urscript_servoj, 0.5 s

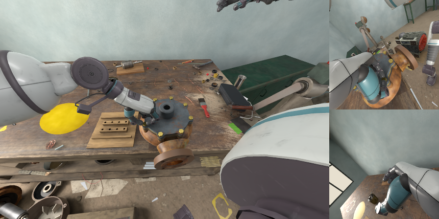R joints 33 137 -50 88 -134 -66 -34, 546 -679 507, 31 87 -38, 94 -34 -2, 84, tips 21 6 153, 30 110 155, 6 110 155. L joints 125 25 -98 117 119 -51 -43, 457 -149 179, -2 -2 -100, 56 83 -3, 2, tips 24 -41 133, 27 -73 136, 9 -54 88. Torso joints 425. Base. Head -38 48. Camera 201 -49 557, 53 -42 -74, -62 -78 0
servoj([0.5813, 2.3956, -0.8747, 1.5339, -2.3319, -1.1560, -0.5899]) # right
rq_move(75) # right
set_thumb([0.021, 0.006, 0.153]) # right
set_index([0.030, 0.110, 0.155]) # right
set_middle([0.006, 0.110, 0.155]) # right
servoj([2.1769, 0.4312, -1.7115, 2.0413, 2.0726, -0.8974, -0.7492]) # left
rq_move(251) # left
set_thumb([0.024, -0.041, 0.133]) # left
set_index([0.027, -0.073, 0.136]) # left
set_middle([0.009, -0.054, 0.088]) # left
set_torso([0.425])
set_base([0.000, 0.000, 0.0000])
set_head([-0.6696, 0.8372])

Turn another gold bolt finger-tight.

servoj([0.5827, 2.3978, -0.8745, 1.5351, -2.3314, -1.1559, -0.5893]) # right
rq_move(76) # right
set_middle([0.005, 0.111, 0.155]) # right
servoj([2.0935, 0.2874, -1.6218, 1.8597, 2.2426, -1.3192, -1.3017]) # left
rq_move(255) # left
set_thumb([0.026, -0.060, 0.123]) # left
set_index([0.031, -0.053, 0.124]) # left
set_middle([0.009, -0.054, 0.081]) # left
set_base([0.000, 0.000, -0.0002])
